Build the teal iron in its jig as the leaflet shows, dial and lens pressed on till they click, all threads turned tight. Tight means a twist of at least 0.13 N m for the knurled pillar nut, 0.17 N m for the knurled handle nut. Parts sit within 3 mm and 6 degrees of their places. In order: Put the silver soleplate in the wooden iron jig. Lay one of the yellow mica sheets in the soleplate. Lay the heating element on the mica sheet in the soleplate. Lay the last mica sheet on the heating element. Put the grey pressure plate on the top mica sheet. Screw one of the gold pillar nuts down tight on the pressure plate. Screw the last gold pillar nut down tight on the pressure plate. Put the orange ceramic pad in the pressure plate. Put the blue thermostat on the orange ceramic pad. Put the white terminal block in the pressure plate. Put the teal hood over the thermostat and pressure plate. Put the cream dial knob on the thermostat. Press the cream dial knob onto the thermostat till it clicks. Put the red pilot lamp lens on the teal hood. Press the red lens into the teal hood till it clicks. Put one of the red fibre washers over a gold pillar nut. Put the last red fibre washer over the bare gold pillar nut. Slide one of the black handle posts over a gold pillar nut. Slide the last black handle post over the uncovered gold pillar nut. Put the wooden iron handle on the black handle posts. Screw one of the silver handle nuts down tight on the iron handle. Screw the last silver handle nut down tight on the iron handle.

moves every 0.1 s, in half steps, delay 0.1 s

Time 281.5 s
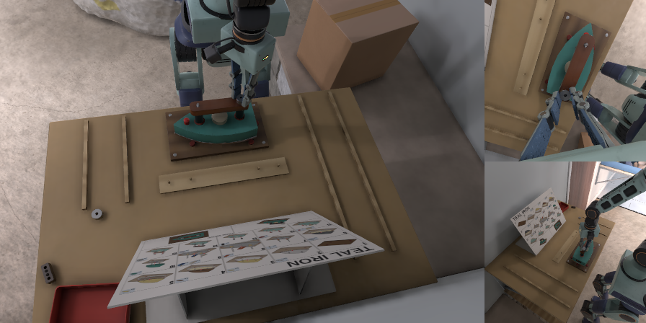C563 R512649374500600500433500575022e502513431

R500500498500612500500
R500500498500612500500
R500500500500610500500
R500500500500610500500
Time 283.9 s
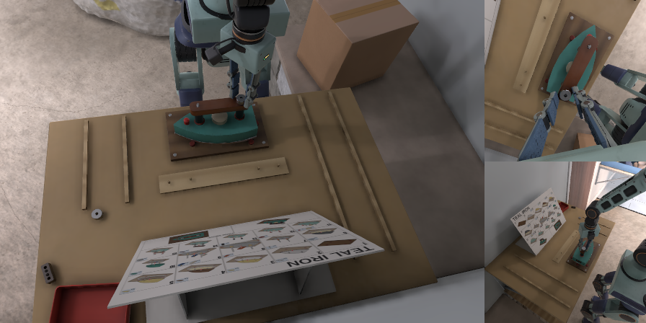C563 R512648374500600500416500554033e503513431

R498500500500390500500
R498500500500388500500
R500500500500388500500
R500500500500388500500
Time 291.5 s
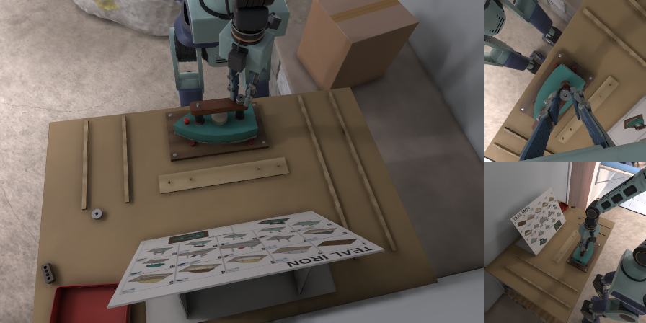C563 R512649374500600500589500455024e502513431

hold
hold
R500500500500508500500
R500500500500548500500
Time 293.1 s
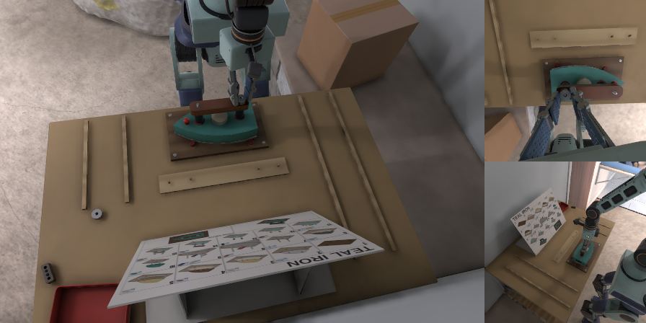C563 R512649374500600499405500470023e503513431

R500500500502610498500
R500500500500612500500
R500500500500612500500
R500500500500610498500
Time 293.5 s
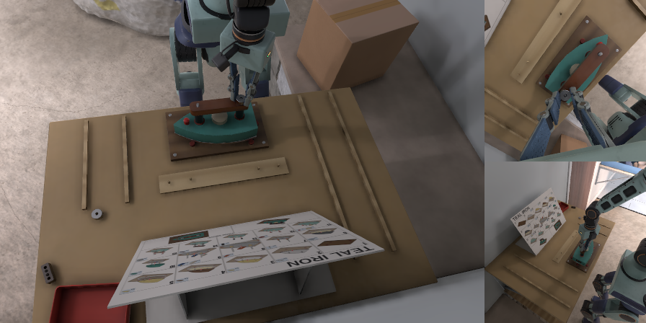C563 R512649374500600500414500551023e504513431

R500500500500610500500
R500500500500612500500
R500500500500610500500
R500500500500614500500
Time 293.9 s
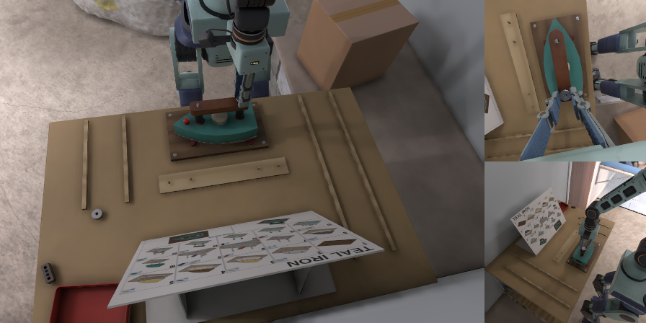C563 R512649374500600500481500598023e504513431

R500500500500604500500e494500499
R500500500500562500500
R500500500500522500490
R500500500
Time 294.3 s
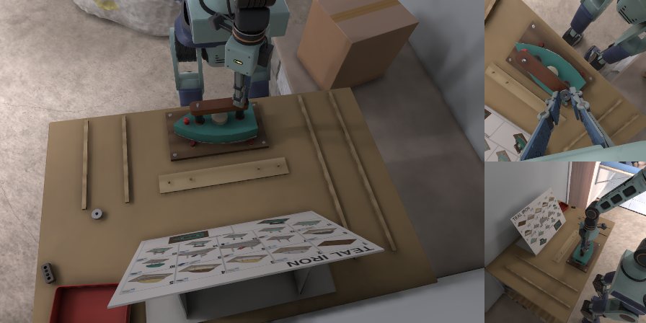C563 R512649374499600500539500592022e503513431

hold
hold
hold
R500500500500526500500
R500500500500548500500
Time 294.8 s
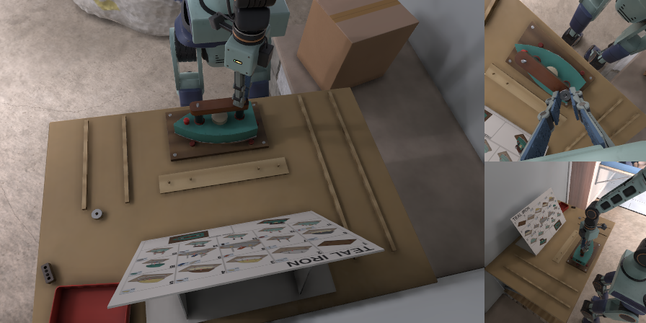C563 R512649374499600500542500591022e503513431

R500500500500536500500
hold
hold
R500500500500504500512
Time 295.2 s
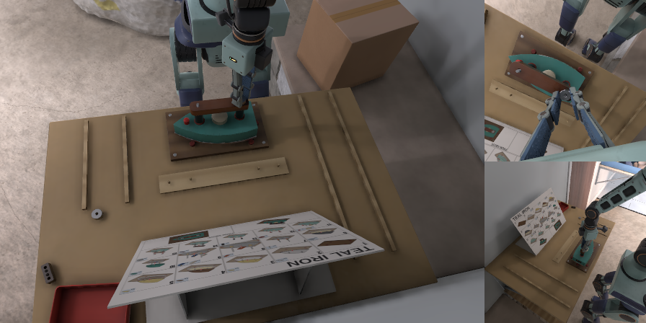C563 R512649374499600500559500581022e503513431

hold
hold
hold
R500496500
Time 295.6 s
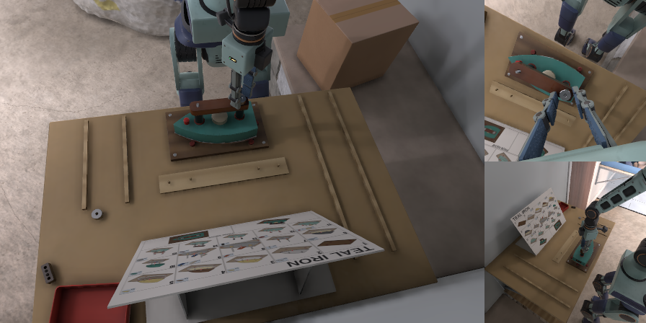C563 R512649374500600500560500580034e503513431

R500472500
R495446497500494500500
R469444478500466500500
R442456455500438500503
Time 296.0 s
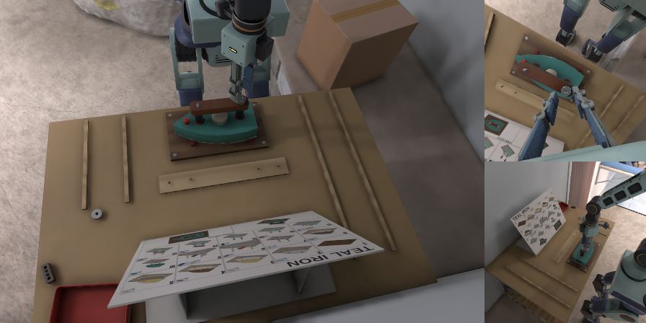C563 R511641373499600500556500583034e503512436

R425480442500428500503
R416498437500424500500
R414510436500422500500
R416516435500422502500
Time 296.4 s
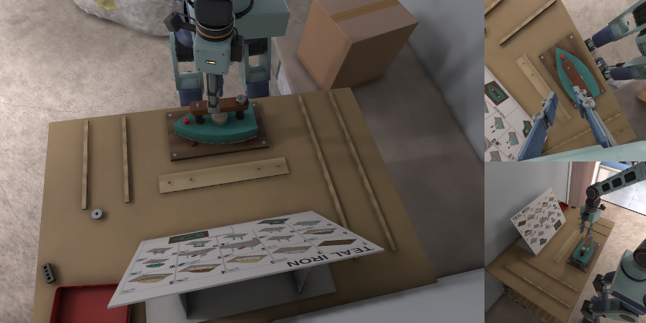C563 R494637360500600500504500600037e501513431

R416520437498422502500
R416522435498422500500
R416524435498422500500
R418528437498424502500
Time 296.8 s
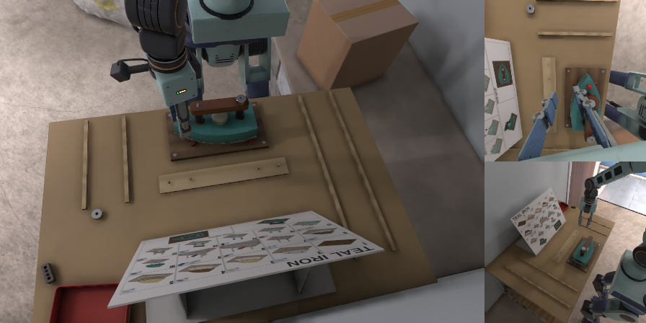C563 R476642346501600501448500585037e494518415

R418530439496422503500
R418530439498422500500
R420532439498424500500e431548451
R422536438498424500500
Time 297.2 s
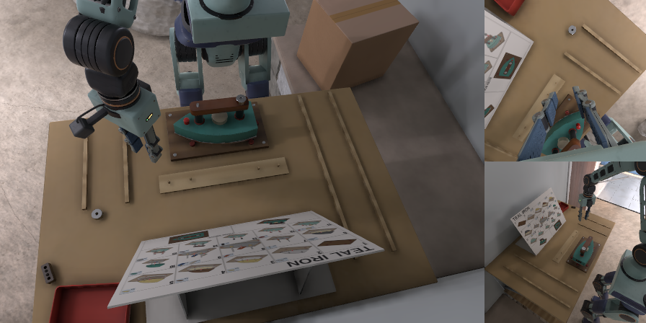C563 R457648332500600501409500542037e483526401

R423538440498424500500
R422540438496422501500
R423546440496422501500
R427552443496424501500
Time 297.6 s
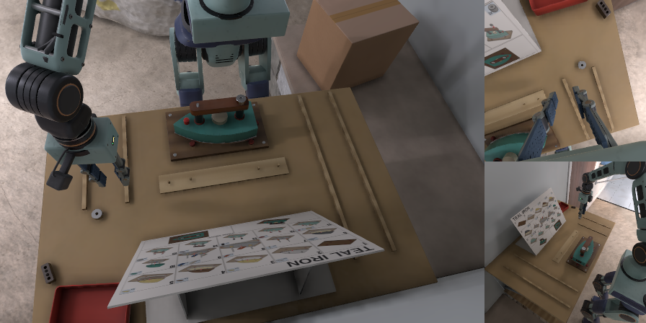C563 R440657318501600501401501485037e467540390

R439560451498424502500
R451564461498428502500
R473546479496456501500
R493524493496484501500
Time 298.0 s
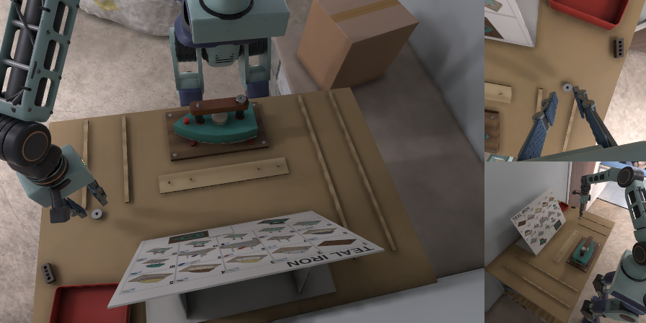C563 R427670309501600501422501437037e455559382

hold
hold
hold
hold
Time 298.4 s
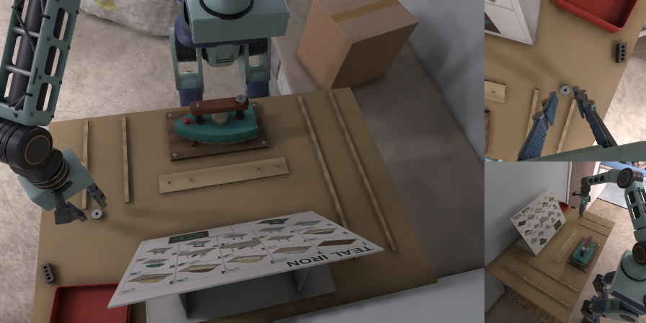C563 R427672309500600500424500435037e454561382

R500524500
R500546500
R500544500
R500528500
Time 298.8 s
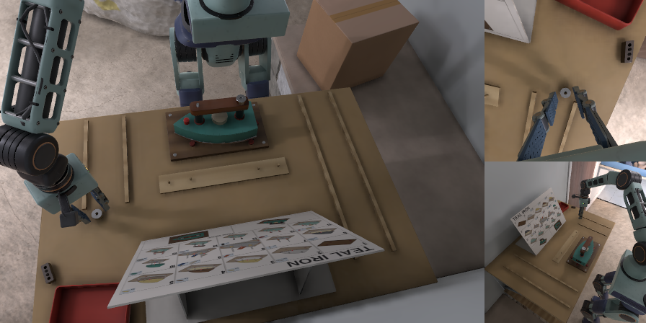C563 R427678309501600500424500435037e453563381

R500514500
hold
hold
hold
hold
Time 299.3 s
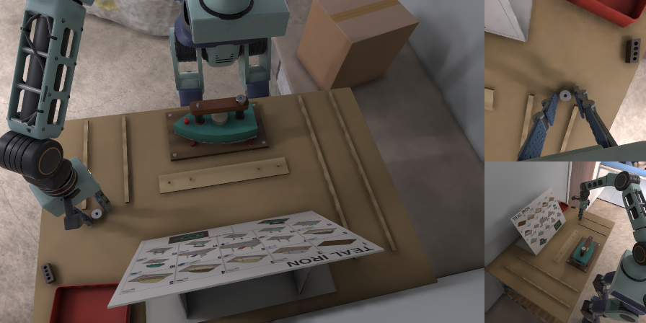C563 R427680309500600500424500435037e453565380

R500500500500500500478
hold
hold
hold
hold
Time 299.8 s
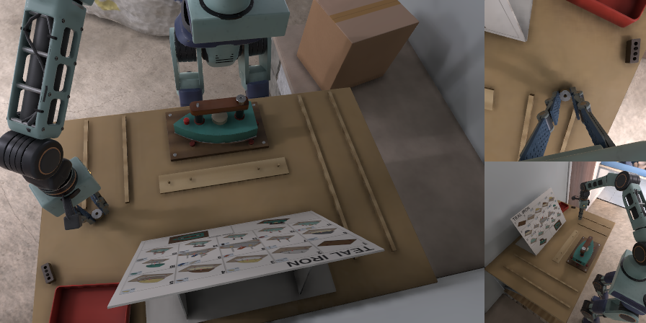C563 R427680309500600500424500435024e453565380

hold
R500494500
R500468500
R503440504500496500500
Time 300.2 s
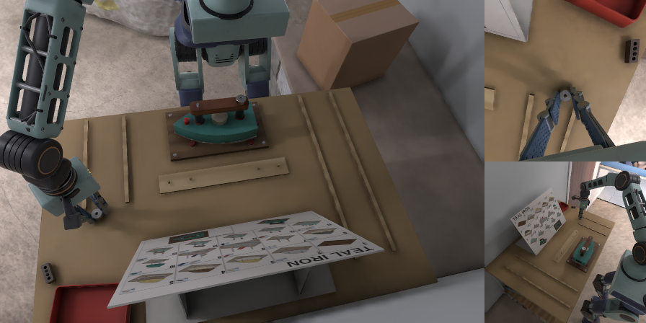C563 R427679309500600500424500435024e453565380

R521426522500476500500
R541426543502456500500
R556430556502446500500
R564444563502444500500
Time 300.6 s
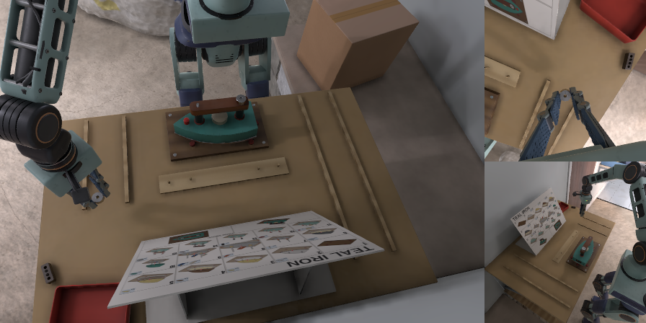C563 R433663315500600499441499419024e455552387

R566452566502444500500
R567456568502446500500
R569458570502446498500e521444565
R571460571502444498500e523448565
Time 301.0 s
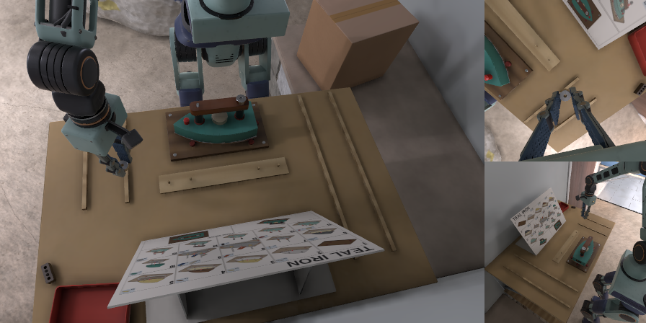C563 R448653330499600499480499402024e461536400

R570464572502444498500
R571466571502444500500
R571470571502444500500
R574472575502444498500
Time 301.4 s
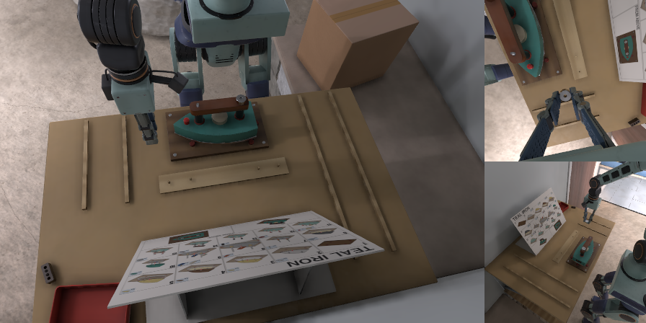C563 R463645346499600499522500403024e468524415

R574476575502446498500
R574484573502446498500
R569502568502444498500
R559518558502448498500
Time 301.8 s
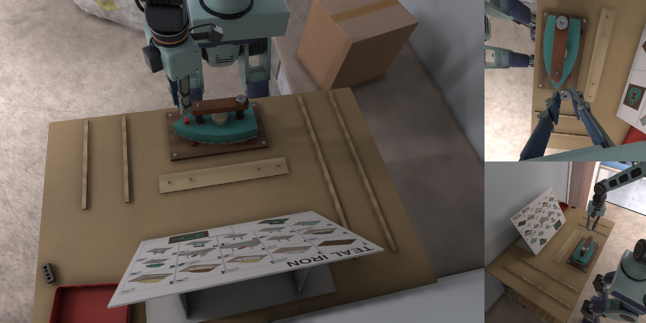C563 R479641363500600500560500420024e482515429

R533520532502468498500
R512514510
hold
R500502498
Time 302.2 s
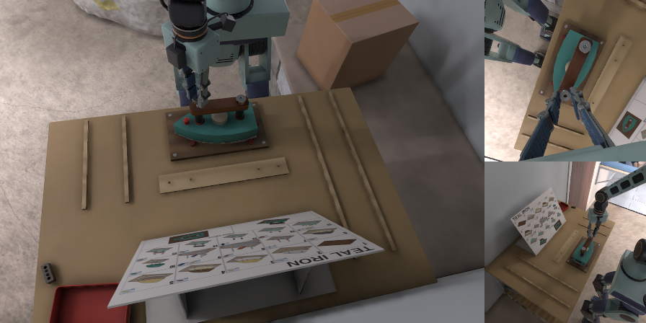C563 R485644369501600501575500434024e488514432

hold
hold
R498506500500500502500
R498512500
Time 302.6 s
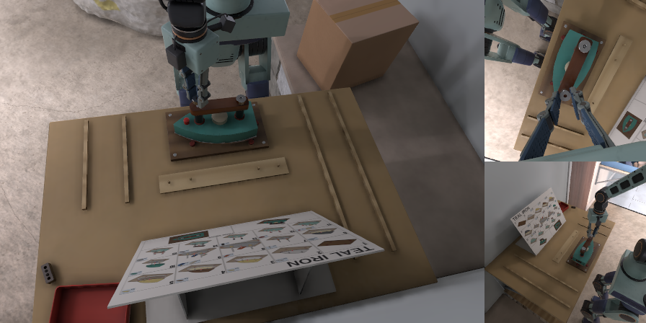C563 R485645369501600501575500434024e487514432

R500514500
R500512500
R500512500
R500512502
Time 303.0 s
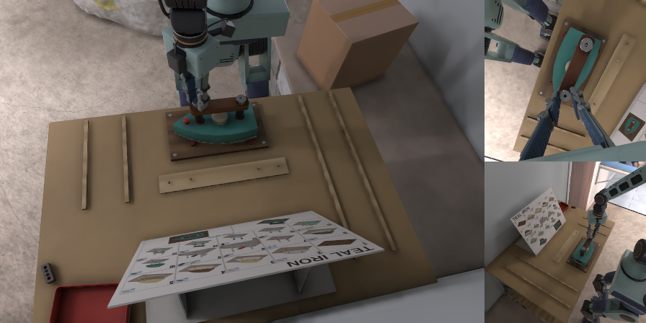C563 R485647369500600501575500434024e485515430

hold
R500502500
hold
hold
R500502500498548500500
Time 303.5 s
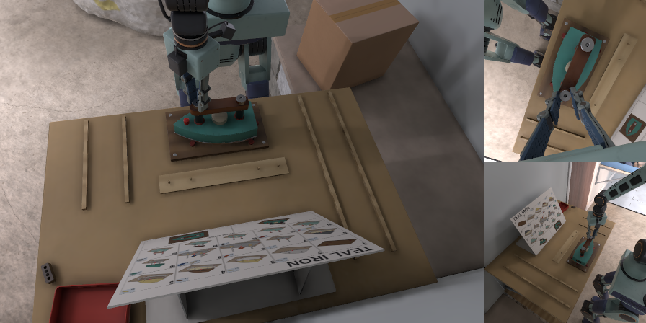C563 R485649369500600501575500434024e483515429

R500504500498598500500
R500504498500614500500
R500504498500614500500
R500504498500614500500
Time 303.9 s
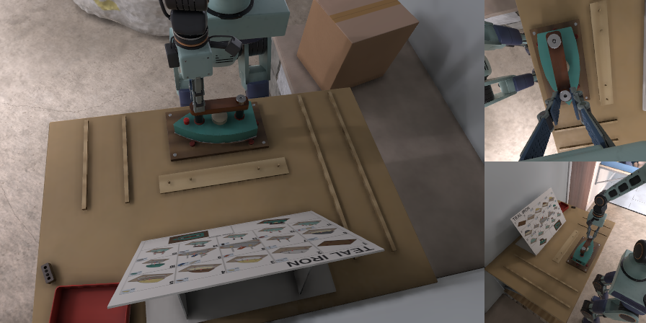C563 R485649369500600500516500401024e487515428

R500504498500616500500
R500504498500616500500
R500504498500616500500
R500504498500618500500
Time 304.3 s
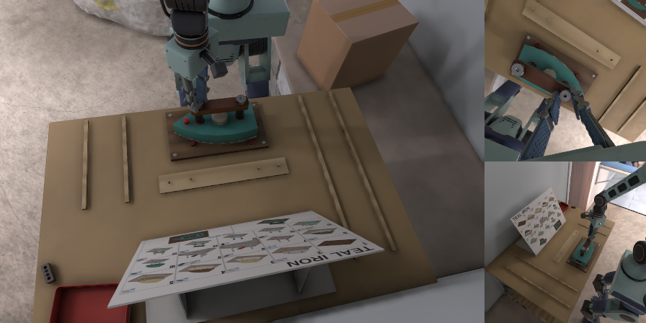C563 R485649369500600500436500423024e490514428

R500504498500618500500
R498504498500616498500e497502496
R498504498500616498500
R500504498500618500500
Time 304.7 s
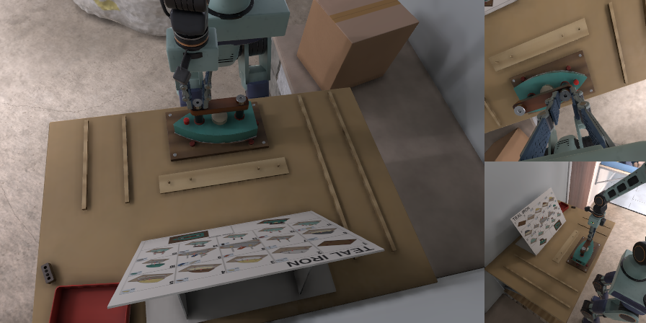C563 R485649369500600500400500501024e492514428

R500504498500616500500
R500504498500616498500
R500504498500616498500
R500504498500616500500
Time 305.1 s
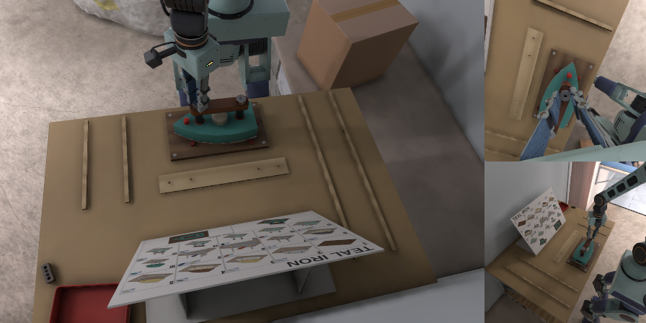C563 R485649369500600500436500577024e493514427

R500504498500616500500
R500504498500616500500
R500504498500618500500
R500504498500616500500
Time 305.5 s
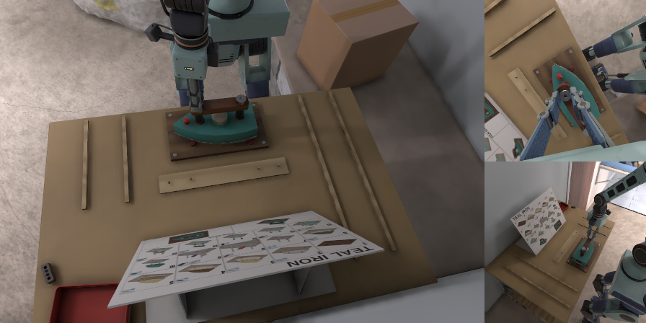C563 R485649369500600500519500598024e495514427

R500504498500616500500
R500504498500616500500
R500504498500606500500
R500504498500568498500
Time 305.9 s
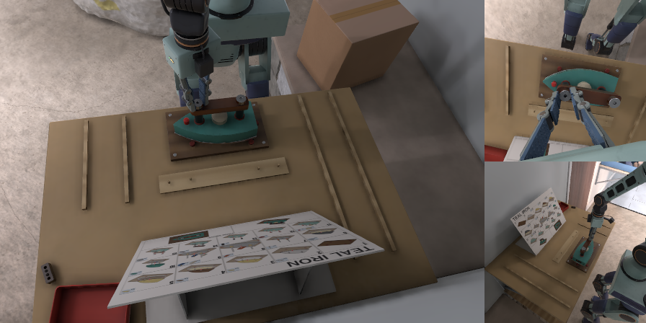C563 R485649369500600500587500550024e496514427

R498504498500526498500
hold
hold
R500504498500500500510
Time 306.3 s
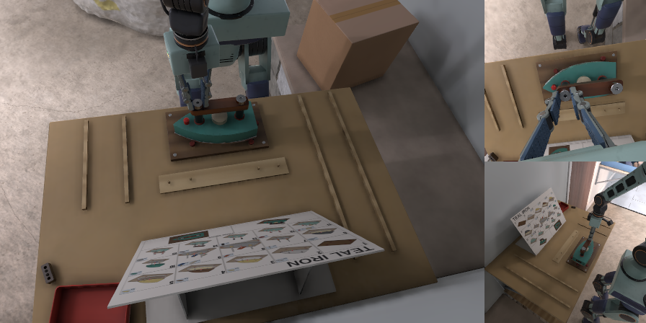C563 R485649369500600500595500531024e496514427

hold
hold
hold
R500498500500476500500e493500505
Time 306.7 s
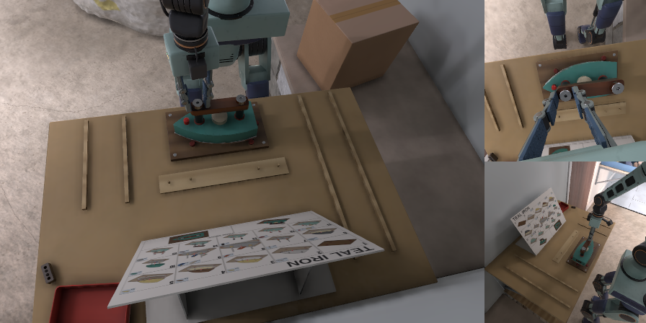C563 R485649369500600500595500531034e496514426

R500494500500434500500
R500492500500404500500
R502496500498396500500
R500500500500394500500
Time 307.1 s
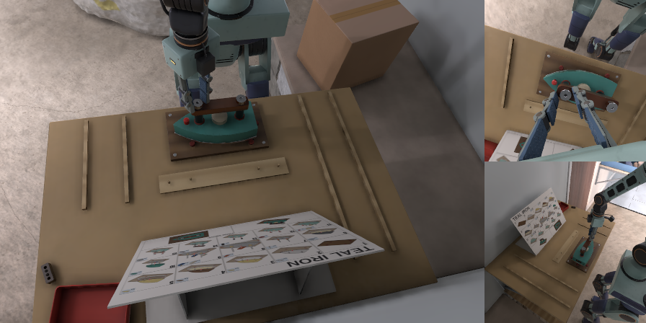C563 R485648369500600500566500575034e495514427

R498500500500394500500
R500500500500394500500
R500500502500396500500
R500502500500394500500
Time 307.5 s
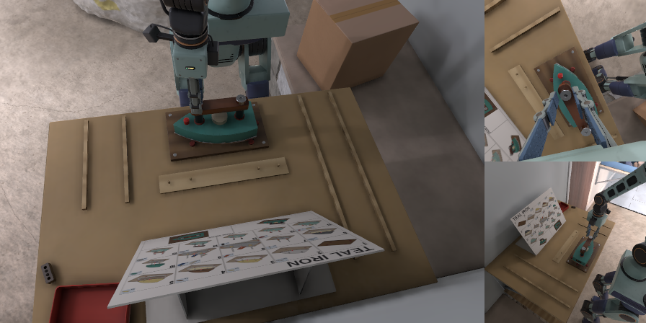C563 R485648369500600500492500600034e495514428

R500502500500394500500
R500500500500394500500
R500500500500392500500
R500500500500394500500e488500500
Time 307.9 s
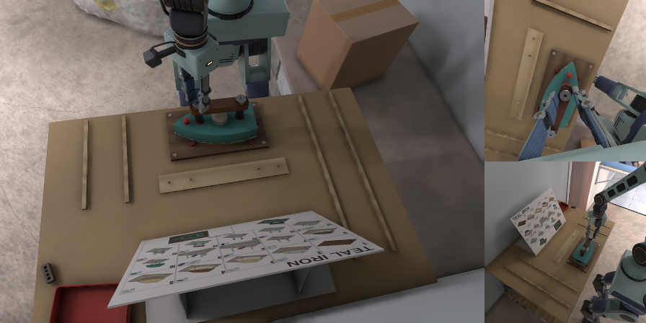C563 R485648369500600500422500563034e494514428

R500500500500396500500
R500500500500396500500
R500500500500394500500
R500500500500394500500
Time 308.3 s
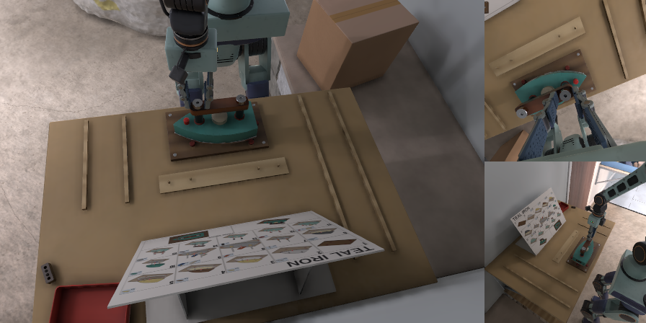C563 R485648369500600500401500487034e492514428

R500500500500396500500
R500500500498394500500
R500500500498394500500
R500500502500394500500
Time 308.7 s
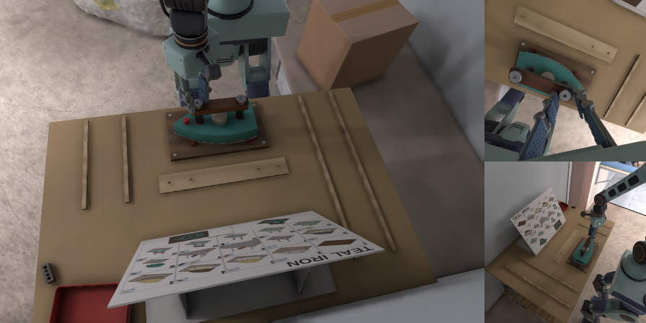C563 R485648369500600500440500420034e491514428

R500500500500394500500e484502501
R500500500500394500500
R500500500500394500500
R500500500500420500481
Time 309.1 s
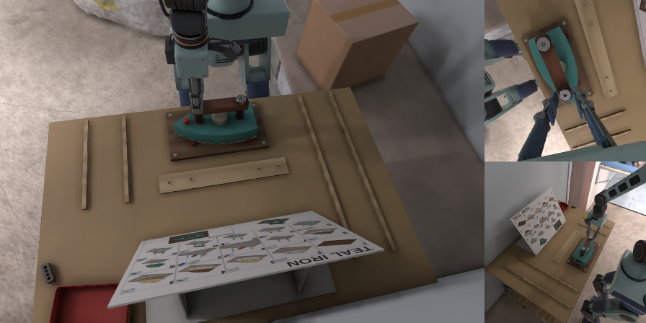C563 R485648369500600500517500402034e488514429

R500500500500462500500
hold
hold
hold
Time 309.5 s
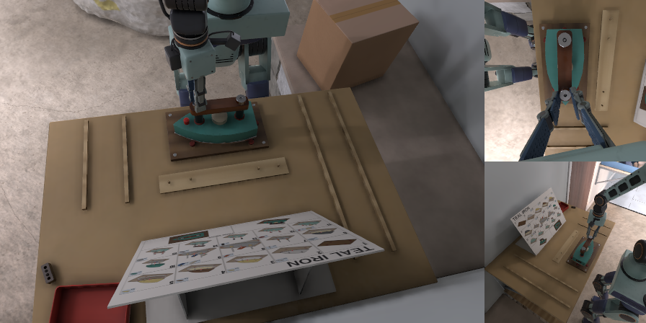C563 R485648369500600500543500410024e487515429

hold
hold
hold
R500502500500524500500
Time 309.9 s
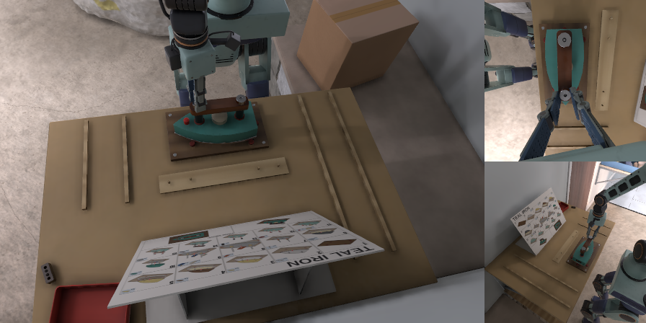C563 R485648369500600500543500410023e487515429

R500502500500570500500
R500502500500602500500
R500502500500612500500
R500502500500610500500
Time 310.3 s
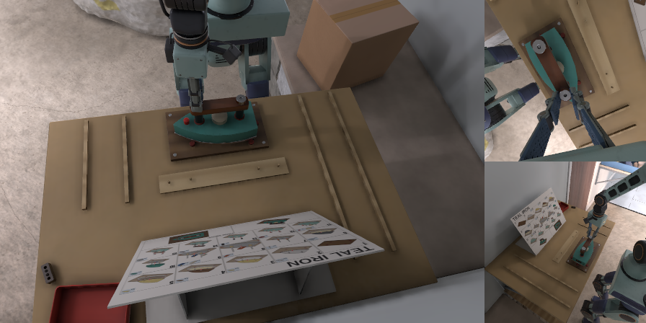C563 R485648369500600500489500401023e489514428

R500502500500612500500
R500502500500612500500
R500502500500614500500
R500502498500612500500
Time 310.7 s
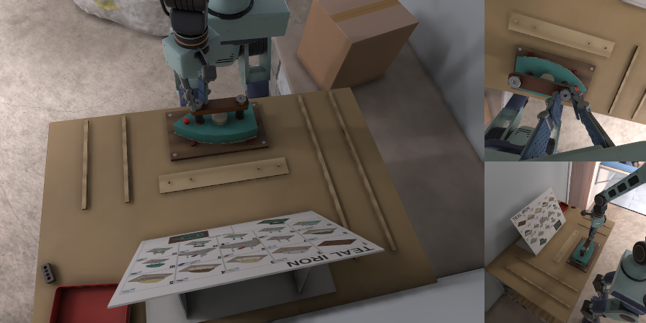C563 R485648369500600500418500443023e491514428

R500502498500610500500
R500502498500610500500
R500502498500612498500
R500502498500612498500
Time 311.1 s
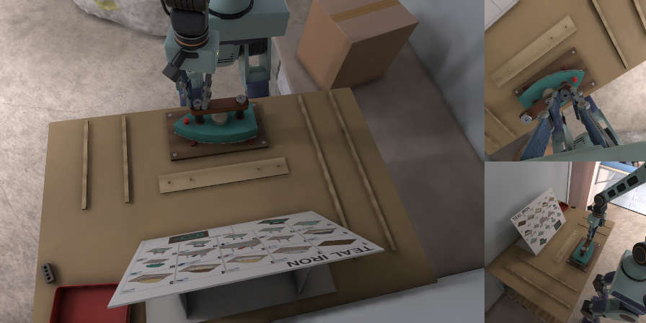C563 R485649369500600500403500524023e493514428

R500502498500612500500
R500502498500612500500e498500498
R500502498500612500500
R500502498500610500500
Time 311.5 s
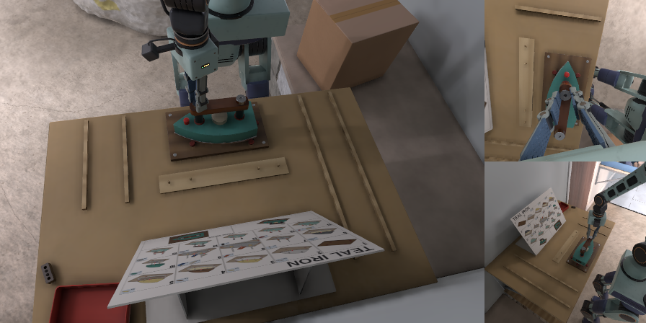C563 R485649369500600500454500589023e494514427

R500502498500612500500
R500502498500610498500
R500502498500610498500
R500502498500610500500
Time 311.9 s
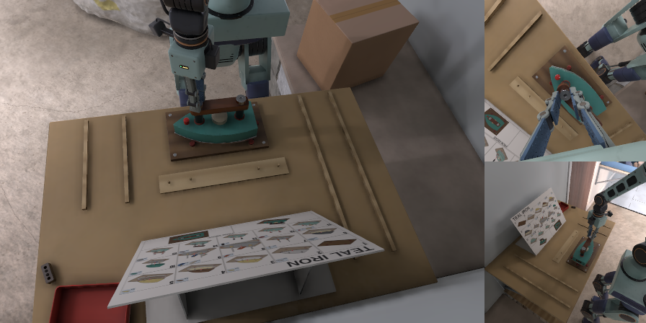C563 R485649369500600500536500593023e495514427

R500502498500612500500
R500502498500586500500
R500502500500542500500
hold
